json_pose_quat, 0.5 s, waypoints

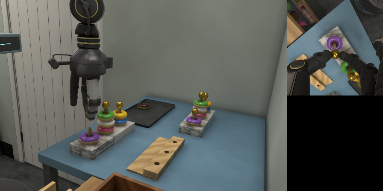R 685 -77 131, -1 1 -100, -65 76 1, 15, tips 0 -20 175, 30 95 176, 0 19 177, -30 94 176. Camera 1001 -639 367, -26 92 -28, 96 28 5
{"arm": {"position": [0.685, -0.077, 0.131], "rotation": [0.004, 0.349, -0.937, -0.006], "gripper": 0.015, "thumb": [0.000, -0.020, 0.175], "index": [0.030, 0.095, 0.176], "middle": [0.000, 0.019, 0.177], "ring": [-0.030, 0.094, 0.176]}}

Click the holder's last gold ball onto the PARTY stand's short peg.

{"arm": {"position": [0.685, -0.078, 0.123], "rotation": [0.005, 0.348, -0.938, -0.007], "gripper": 0.000, "thumb": [0.000, -0.003, 0.168], "middle": [0.000, -0.008, 0.165]}}
